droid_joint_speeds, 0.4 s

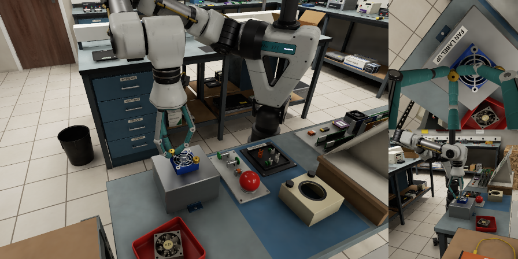R joints 131 37 -124 98 -64 77 165, 530 -128 123, 0 -1 -100, 43 90 -1, 12, tips 0 -12 199, 11 6 199, -11 7 199. Torso joints 274. Camera 924 178 531, -71 -42 -56, -51 86 0

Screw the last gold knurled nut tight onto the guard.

[0.00, 0.00, 0.01, -0.01, 0.01, 0.01, -0.03, 0.92, 0.000, -0.032, 0.010, 0.047, 0.022, 0.018, -0.043, 0.030, 0.018, 0.000]
